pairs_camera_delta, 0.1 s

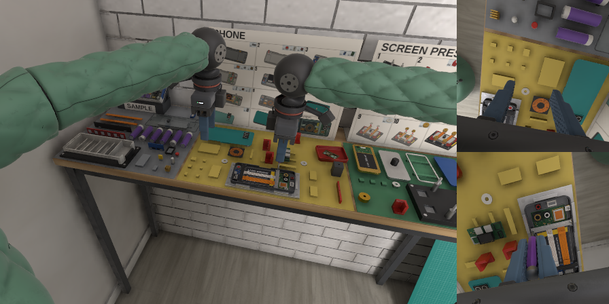R 133 6 679, -2 78 62, -23 60 -77, 13. L -55 -60 709, -3 79 61, 21 -60 77, 51. Camera 488, 3 -79 -62

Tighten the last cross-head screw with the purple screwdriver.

R: position x=+0 y=-3 z=-2 rotation rx=-0.4 ry=-1.0 rz=-0.4 grip=-13 | L: position x=+0 y=+0 z=+0
